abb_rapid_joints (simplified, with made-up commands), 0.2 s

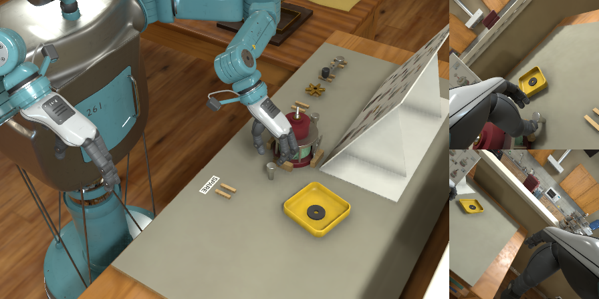R joints 141 69 -83 119 -85 98 -130, 433 -305 316, 0 0 -100, 100 0 0, 96, tips 15 -12 123, 21 106 124, 4 106 125. L joints 102 30 -88 107 55 -84 78, 564 88 91, 0 0 -100, -100 0 0, 36, tips 16 -21 124, 24 -71 125, 7 -73 125. Torso joints 222. Base. Camera 993 -702 944, -42 60 -68, 83 55 -3
T_ROB_R: MoveAbsJ [141.0,69.1,-82.6,118.5,-84.7,98.1,-130.2], v10, fine, tool0;
T_ROB_R: g_MoveTo 96.0;
T_ROB_R: Set_thumb [15.0,-12.0,123.1];
T_ROB_R: Set_index [21.2,105.6,124.3];
T_ROB_R: Set_middle [4.0,106.3,125.3];
T_ROB_L: MoveAbsJ [102.3,30.4,-87.6,107.0,55.2,-83.8,77.8], v10, fine, tool0;
T_ROB_L: g_MoveTo 36.3;
T_ROB_L: Set_thumb [15.6,-20.7,124.0];
T_ROB_L: Set_index [23.7,-71.4,125.3];
T_ROB_L: Set_middle [6.6,-72.7,124.6];
Set_torso [222.4];
Set_base [0.0,0.0,0.0];

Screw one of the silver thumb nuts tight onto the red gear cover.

T_ROB_L: MoveAbsJ [102.3,30.5,-87.5,107.0,55.2,-83.7,77.9], v10, fine, tool0;
T_ROB_L: g_MoveTo 34.5;
T_ROB_L: Set_thumb [14.5,-22.0,124.2];
T_ROB_L: Set_index [23.6,-71.5,125.4];
T_ROB_L: Set_middle [6.6,-71.7,124.7];
Set_base [-0.1,0.1,0.0];
